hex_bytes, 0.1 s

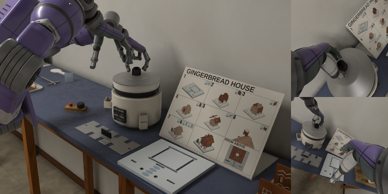R -108 306 1052, 0 100 0, 81 0 59, 96, tips 15 -12 123, 21 106 124, 4 106 125, -13 107 122. L -33 435 1407, 0 100 -1, -93 0 -36, 53, tips 15 -12 124, 24 -80 125, 7 -81 125, -10 -40 65. Base. Camera 678, 0 37 93, 100 -1 0

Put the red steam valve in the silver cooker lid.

8008008008008008000008008008008008008008008008008008008007F481A7677FE8007C895B8007B280080084D80080084D800800800800800800800
